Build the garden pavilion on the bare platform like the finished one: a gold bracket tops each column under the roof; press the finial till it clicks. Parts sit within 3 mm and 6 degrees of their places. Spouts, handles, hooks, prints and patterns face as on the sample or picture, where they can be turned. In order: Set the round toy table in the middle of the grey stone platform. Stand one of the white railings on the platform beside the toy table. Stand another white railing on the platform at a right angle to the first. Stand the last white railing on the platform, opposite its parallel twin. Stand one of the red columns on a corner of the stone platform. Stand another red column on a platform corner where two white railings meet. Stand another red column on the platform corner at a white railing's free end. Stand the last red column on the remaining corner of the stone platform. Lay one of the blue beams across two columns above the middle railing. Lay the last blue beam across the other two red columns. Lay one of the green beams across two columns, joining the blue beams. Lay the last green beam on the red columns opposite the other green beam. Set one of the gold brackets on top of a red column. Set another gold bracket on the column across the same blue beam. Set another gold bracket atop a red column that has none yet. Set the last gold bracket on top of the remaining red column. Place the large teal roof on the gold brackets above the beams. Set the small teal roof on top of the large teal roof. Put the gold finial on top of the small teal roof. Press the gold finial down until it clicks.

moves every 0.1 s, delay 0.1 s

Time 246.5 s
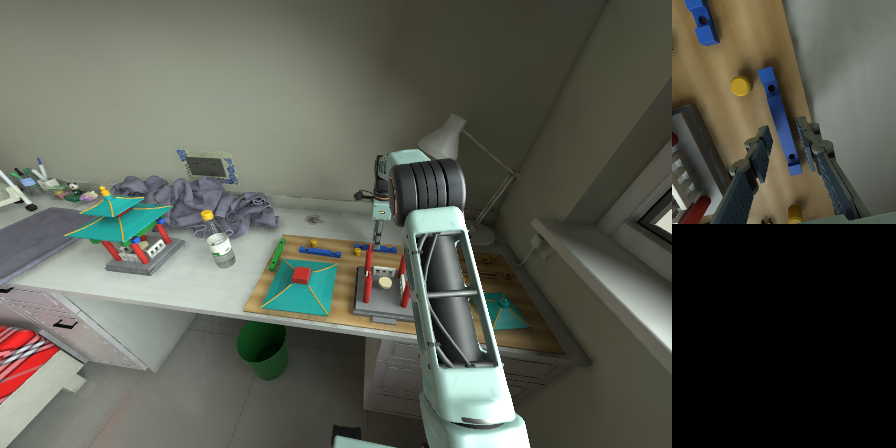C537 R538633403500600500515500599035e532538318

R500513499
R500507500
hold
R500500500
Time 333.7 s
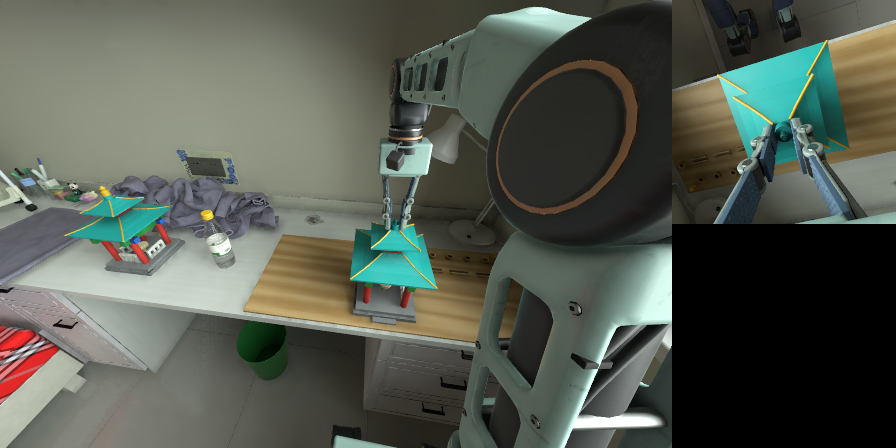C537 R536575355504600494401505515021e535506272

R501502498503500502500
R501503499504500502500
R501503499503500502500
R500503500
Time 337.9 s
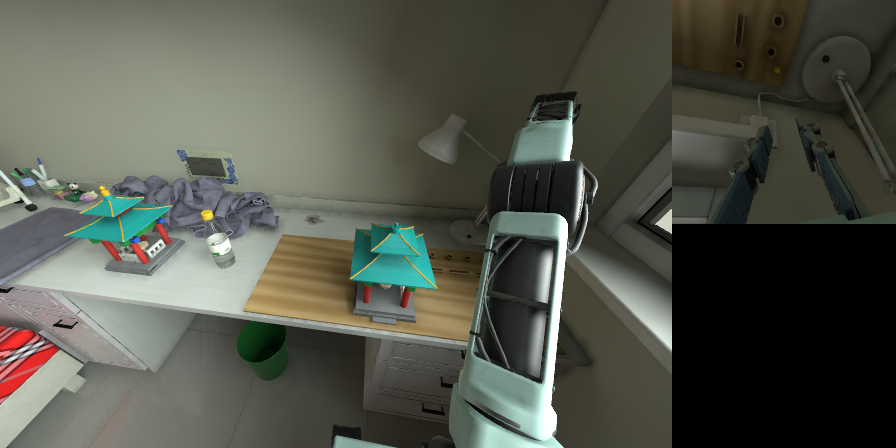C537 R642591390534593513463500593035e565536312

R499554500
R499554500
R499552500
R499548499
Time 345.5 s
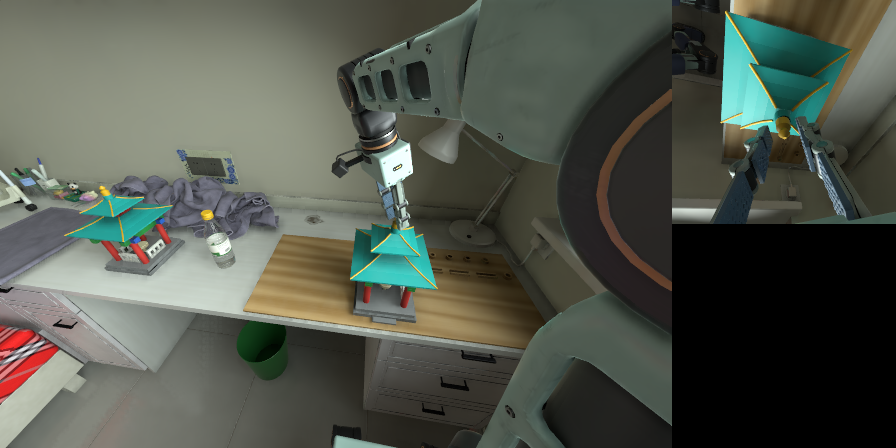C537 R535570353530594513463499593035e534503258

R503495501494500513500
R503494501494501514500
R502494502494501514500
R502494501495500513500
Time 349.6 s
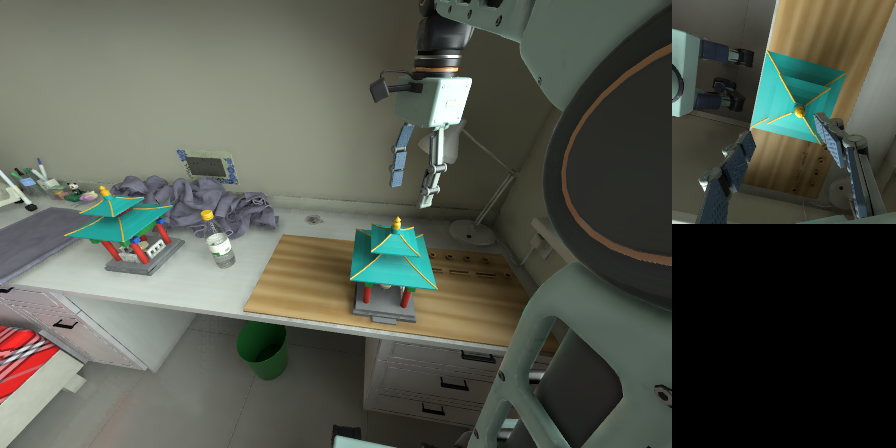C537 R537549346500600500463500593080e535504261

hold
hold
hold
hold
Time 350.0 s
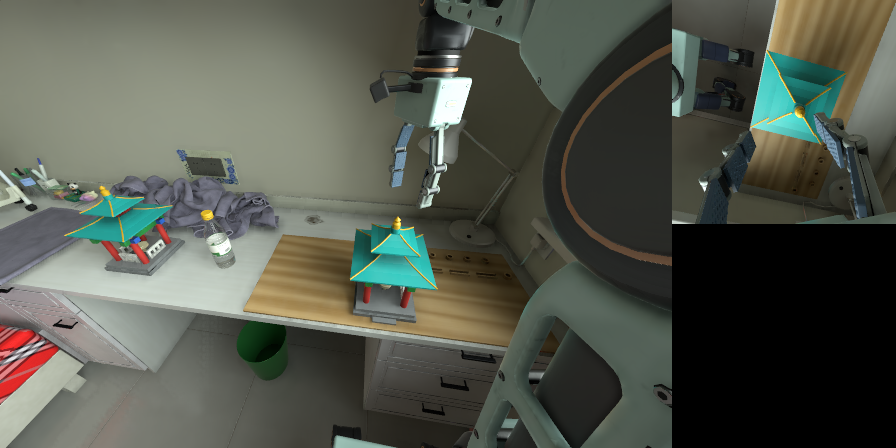C537 R537549346500600500463500593080e535504261

done
